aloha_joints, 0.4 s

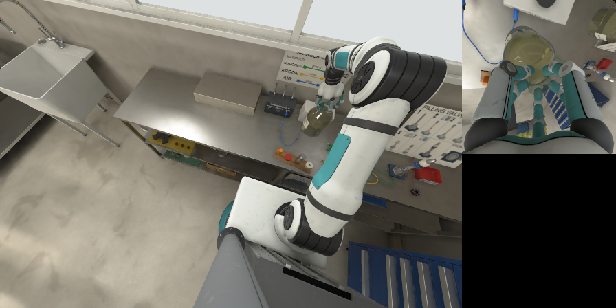R joints -1 40 82 156 -61 -38, 680 -80 277, -2 -35 -94, -62 -73 29, 37, tips 0 -26 147, 23 -9 146, 15 22 147, -16 20 146, -25 -10 146. Torso joints 806. Base. Camera 3 206 908, 38 13 -92, 33 -94 0
[-0.013, 0.698, 1.438, 2.727, -1.064, -0.670, 0.23, 0.000, -0.026, 0.147, 0.023, -0.009, 0.146, 0.015, 0.022, 0.147, -0.016, 0.020, 0.146, -0.025, -0.010, 0.146, 0.806, 0.000, 0.000, 0.000]

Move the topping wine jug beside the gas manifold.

[-0.110, 0.713, 1.396, 2.738, -1.122, -0.593, 0.14, 0.000, 0.001, 0.131, -0.009, 0.003, 0.123, -0.006, -0.008, 0.122, 0.006, -0.009, 0.122, 0.008, 0.002, 0.123, 0.807, 0.000, 0.000, 0.000]
